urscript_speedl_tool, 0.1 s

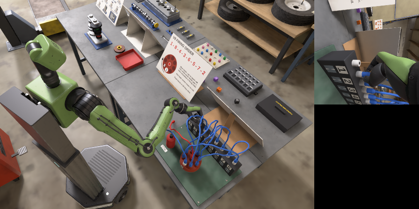R 253 1148 697, 48 68 -55, 78 -6 62, 0, tips 13 42 122, 15 66 126, 7 45 62, -10 44 56. Base. Camera 2113, 0 81 58, 100 0 0

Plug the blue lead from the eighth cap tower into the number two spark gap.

speedl(in_tool([0.000, 0.000, 0.000, 0.00, 0.00, 0.00]), a=5)
rq_move(254)
set_thumb([0.000, 0.000, 0.000])
set_index([0.000, 0.000, 0.000])
set_middle([0.000, 0.000, 0.000])
set_ring([0.000, 0.000, 0.000])
set_base([0.000, 0.000, 0.00])
